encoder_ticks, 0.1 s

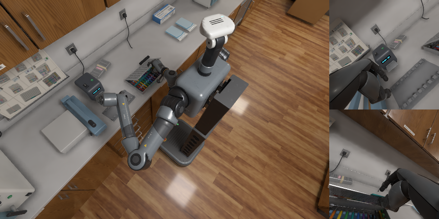R joints 18 35 -71 124 -51 -90 99, 462 -38 168, 67 4 -74, 71 -30 63, 7, tips 17 30 124, 25 62 125, 6 44 75, -13 41 67. L joints -26 72 13 136 49 -61 38, 457 373 173, 1 -1 -100, -100 -1 -1, 10, tips 17 -28 124, 25 -65 125, 6 -44 75, -13 -40 67. Torso joints 757. Base. Camera -122 539 1121, 26 -36 -90, -76 -65 4
2249,2442,1239,3456,1470,1027,3177,7,17,30,124,25,62,125,6,44,75,-13,41,67,1756,2872,2192,3591,2610,1358,2481,10,17,-28,124,25,-65,125,6,-44,75,-13,-40,67,757,0,0,2048

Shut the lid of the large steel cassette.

2207,2460,1173,3391,1353,1039,3296,6,17,30,124,25,63,125,6,44,75,-13,41,67,1756,2873,2191,3591,2610,1358,2481,11,17,-28,123,25,-65,125,6,-44,76,-13,-40,67,757,0,0,2048
